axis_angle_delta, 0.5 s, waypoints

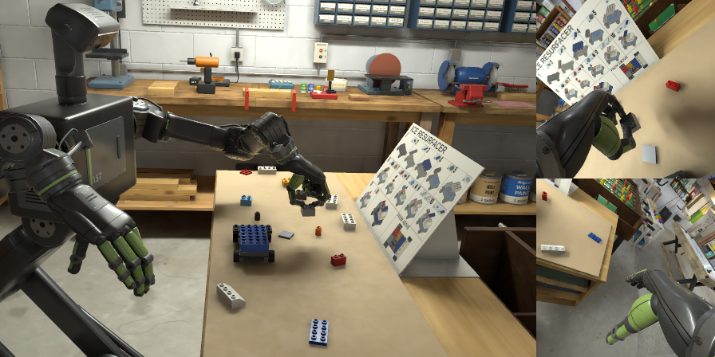R 355 -421 188, 0 0 -100, 100 0 0, 96, tips 15 -12 123, 21 106 124, 4 106 125, -13 107 122, -28 104 102. L 561 140 97, 1 1 -100, -95 -30 -1, 8, tips 18 -30 106, 18 -62 108, 6 -45 66, -10 -42 58, -21 -41 53. Base. Camera 710 -975 563, -21 92 -33, 97 24 5

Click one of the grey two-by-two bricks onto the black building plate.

right position: 0.0 0.0 0.0; rotation: -0.70 -0.72 0.03 0.1
left position: -10.0 -5.3 0.4; rotation: -0.02 0.97 0.23 0.5; gripper: 0.0; thumb: 0.0 -0.5 -0.3; index: 0.1 0.8 -0.4; middle: 0.0 0.0 -0.3; ring: -0.1 -0.1 -0.2; little: 0.0 -0.1 -0.2
base: 0.0 0.0 0.0
